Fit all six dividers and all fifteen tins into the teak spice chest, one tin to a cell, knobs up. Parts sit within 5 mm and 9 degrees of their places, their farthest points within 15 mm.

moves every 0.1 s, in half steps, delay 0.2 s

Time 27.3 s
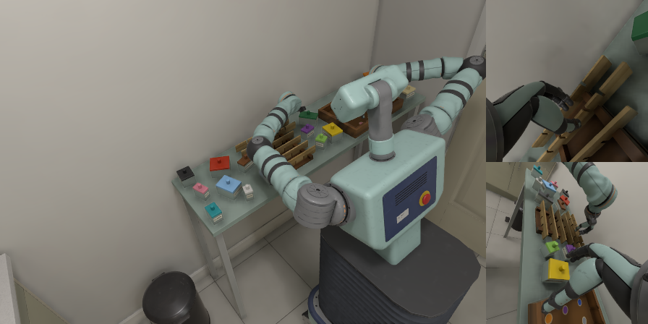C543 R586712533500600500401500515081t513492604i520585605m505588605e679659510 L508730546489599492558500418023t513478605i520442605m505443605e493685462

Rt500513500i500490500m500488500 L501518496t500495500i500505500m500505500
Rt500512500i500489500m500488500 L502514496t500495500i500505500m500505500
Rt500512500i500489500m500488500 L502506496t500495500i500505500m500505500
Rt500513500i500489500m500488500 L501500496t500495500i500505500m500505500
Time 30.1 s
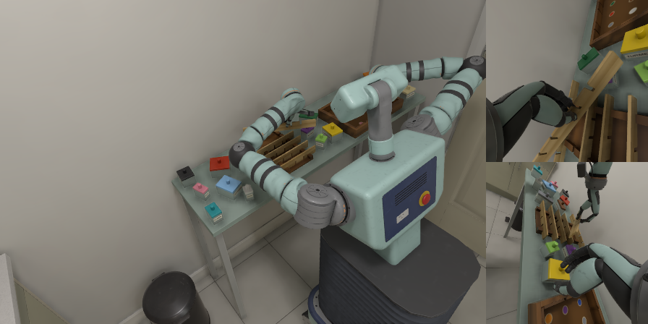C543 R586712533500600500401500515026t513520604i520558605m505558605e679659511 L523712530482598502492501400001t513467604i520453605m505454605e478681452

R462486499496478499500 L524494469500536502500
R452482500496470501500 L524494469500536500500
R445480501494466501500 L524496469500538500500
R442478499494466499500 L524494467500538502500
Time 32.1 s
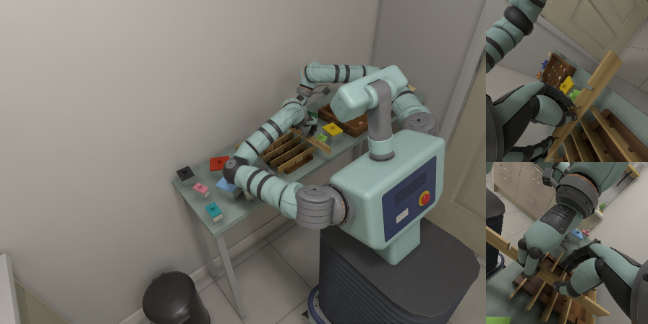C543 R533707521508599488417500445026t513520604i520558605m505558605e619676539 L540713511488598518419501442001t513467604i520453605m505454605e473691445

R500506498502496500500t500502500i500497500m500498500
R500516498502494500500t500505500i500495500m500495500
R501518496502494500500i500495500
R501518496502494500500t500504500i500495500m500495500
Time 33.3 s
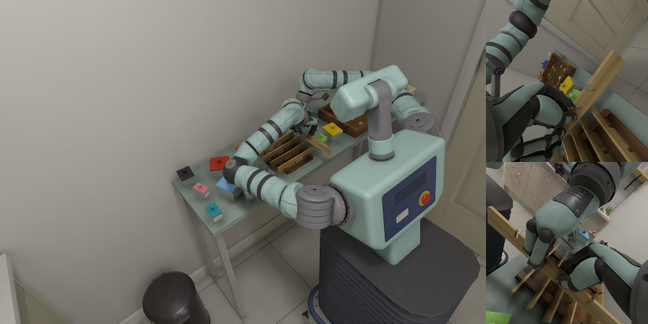C543 R533713521509599490421501439003t513530605i521545606m505545606e618680539 L540713511488598518419501442001t513466604i520453605m505453605e473691445

Rt501509497i498496498m500497498
Rt501512496i499496498m500496498
R500496498502500500500i499496498
Ri499496498
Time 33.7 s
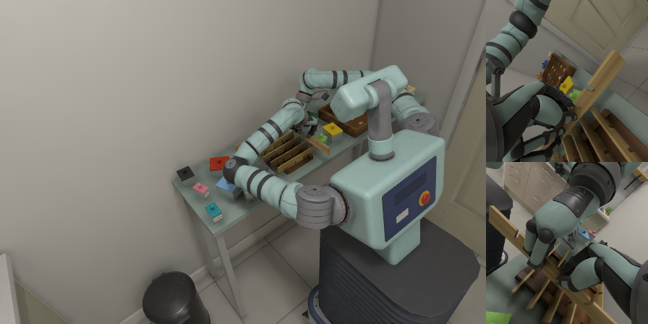C543 R533713521509599490421501439001t513530604i520543606m505543605e618680539 L540713511488598518419501442001t512466604i520453605m505453605e473691445

Rm499498498
hold
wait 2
R501498496 Lt501495498i500503499m500503498
R501500496500502500500 Lt501500500i500501500m500501500
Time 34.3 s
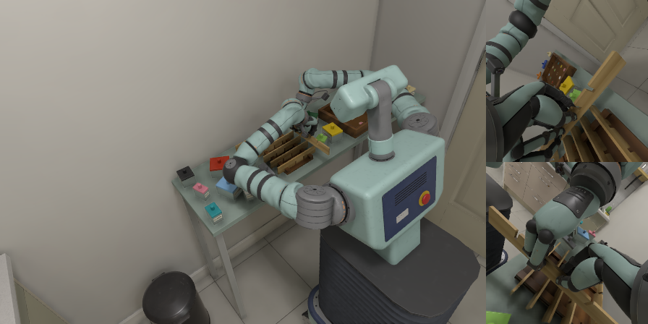C543 R533713521509599490421501439001t513530604i519543606m505543604e618680539 L540713511488598518419501442001t512466604i520453605m505453605e473691445

Lt500501500i500499500m500499500
L500494498t500501500i500498500m500498500
L500478498t500502500i500497500m500497500
L495462493t500503500i500497500m500497500
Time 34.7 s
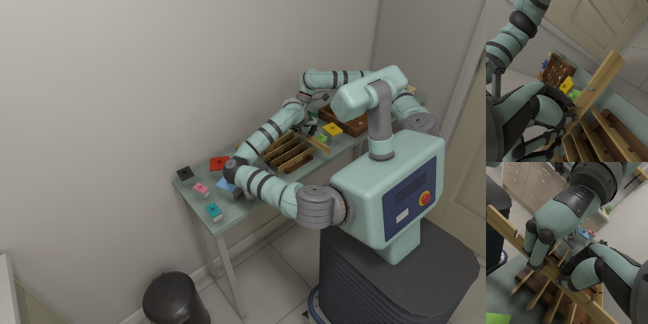C543 R533714521509599490420501440001t512530604i519543606m505543604e618680539 L540713511488598518419501442004t513468605i520452605m505451606e473691445

L473460476t500509500i500492500m500492500
L447468459t500510500i500491500m500492500
Ri500498498 L426480444500498500500i500493500e452502435
R502496498 L420492435498496500500t500505500i500497500
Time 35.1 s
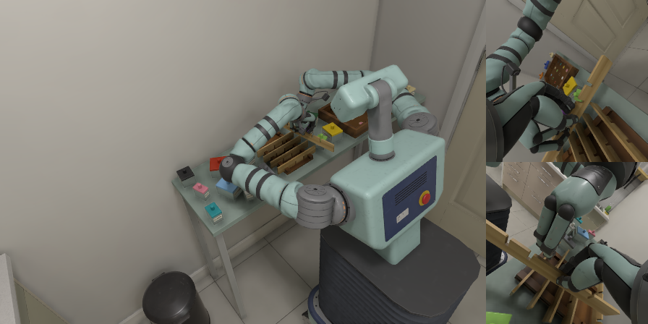C543 R533714521508599490420501440001t512530604i519542605m505544604e618680539 L534706507488598518419501442018t512475605i520444605m505445606e469686440

R515492508500508500500 L420500431494490497500
R532490518500516500500 L425502428491482493500
R551492529500524500500 L433506427487476490500
R564494536498532500500 L441510428485470490500
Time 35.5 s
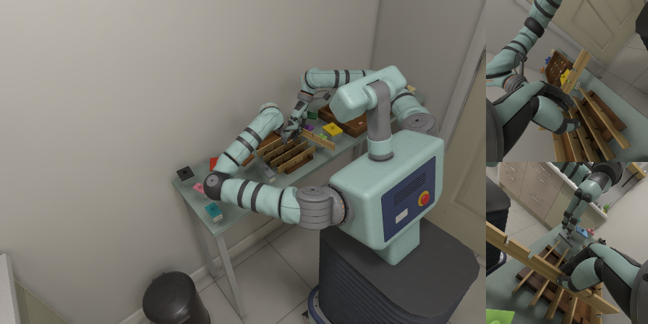C543 R536713523508599490417501445001t512530604i520542605m505544604e623680539 L516705492490598514424501435025t512480605i520441605m505442606e458686420

R569498541498536498500 L444512430485470488500
R571498543500538498500 L450512437487472488500
R571500545500538500500 L460510451491478491500
R571500545498536500500 L472506466493486493500
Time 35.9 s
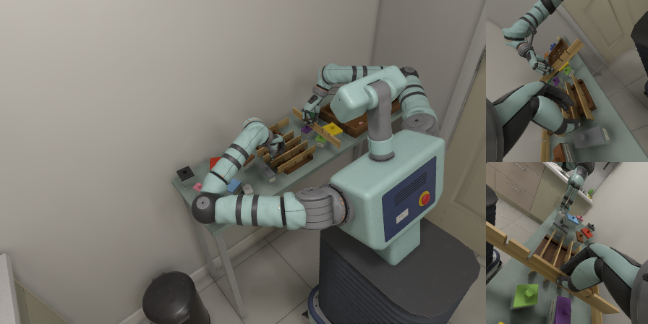C543 R551713532505599488405501469001t512530604i520542605m505544604e642677537 L504708476497600504440501420025t512480605i520441605m505442606e454684397

R571500543498536500500e568474470 L486500482494492497500
R571500543498536500500e565474466 L497498494e500506500
R571498543500536500500t503512496
R571500543500538500500
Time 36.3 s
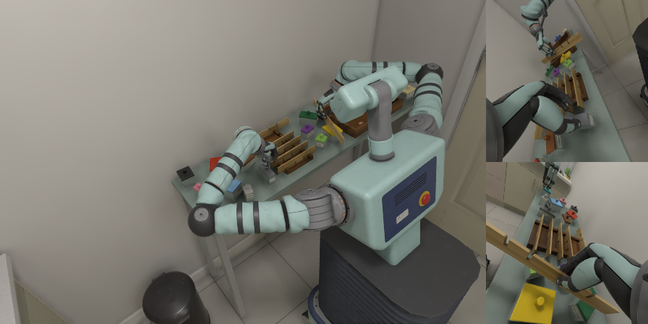C543 R566713543501599485400500497001t512530604i520542605m505544604e659672530 L501709472500600500446500416026t512480605i520441605m505442606e454683390

R571498543498538500500
R569498543498536498500
R569500543500536498500
R571500543500538500500
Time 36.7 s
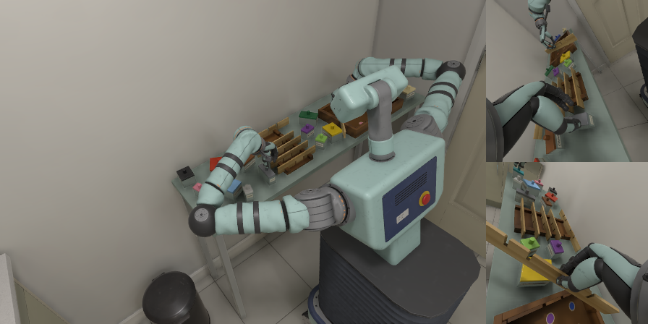C543 R582714553496599485403500526001t512530604i520542605m505544604e671667521 L501709472500600500446500416026t512480605i520441605m505442606e454683391

R571498541500538500500
R571498541500536500500
R569500541500536500500
R569500541500536500500
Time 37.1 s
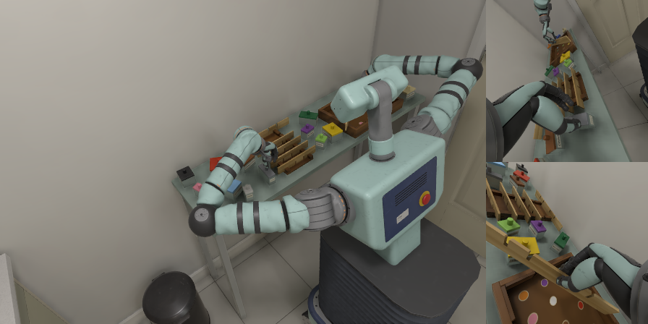C543 R597714563492599486415500552001t512530604i520542605m505544604e678661513 L501709472500600500445500416026t512480605i520441605m505442606e454683391

R567500541500536500500
R564502538500534500500
R558508534500530500500
R549514528500526500500
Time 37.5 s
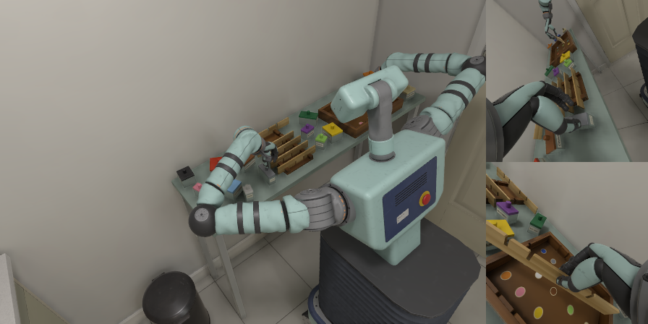C543 R612715573488599488432500574001t512530604i520542605m505544604e681657507 L501709472500600500446500416026t512480605i520441605m505442606e454683391

R530518516502516500500
R511518505502506498500
R504510499
R500500498
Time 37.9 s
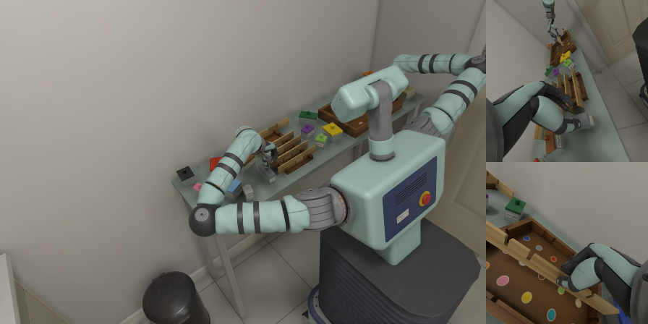C543 R619720578486599490443500582001t512530604i520542606m505544604e681657506 L501709472499600500446499416026t512480605i520441605m505442606e454683391

Rt504511496i499498498m500496499
hold
hold
R498502498502506502500
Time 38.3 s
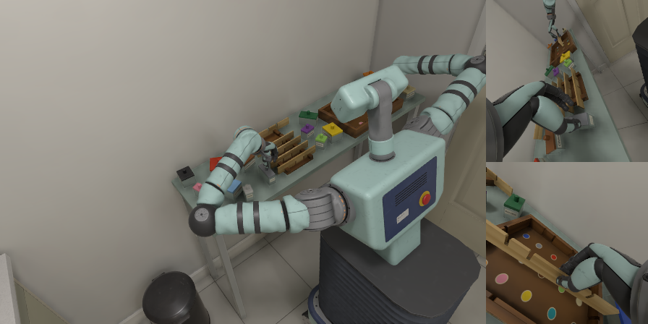C543 R619720578487599491443500582001t513530604i520543606m505544605e681657506 L501709472499600500445500416026t512480605i520441605m505442606e454683391

R496508499504512502500
R498510500504512502500
R498508498504510502500
R498504498
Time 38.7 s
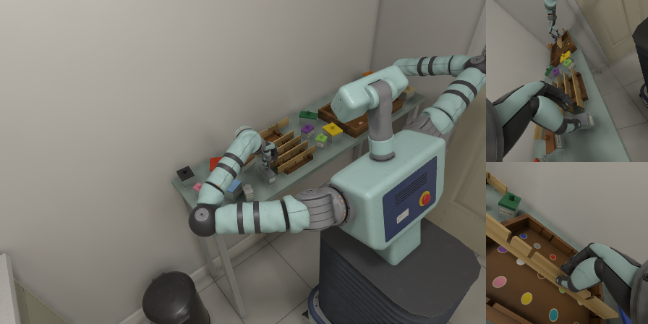C543 R618722578484599493448498585001t513530604i520543606m505544605e681657506 L501709472499600500446499416026t512480605i520441605m505442606e454683391

R500504498
R500508498
R500514498
R504510499
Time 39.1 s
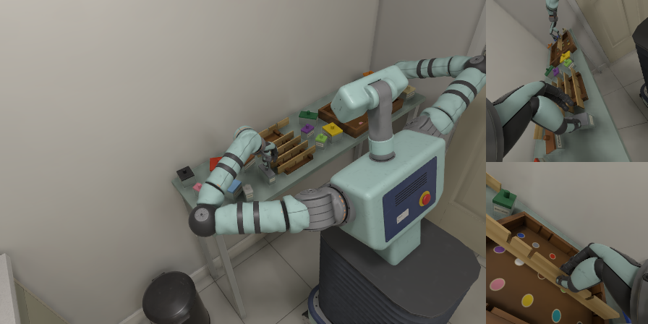C543 R618724578484599495450497587001t513530604i520543606m505544605e681657507 L501709472499600500446499416026t512480605i520441605m505442606e454683391

R504504501
R502506500502500496500
R500508498505500495500
R498508498
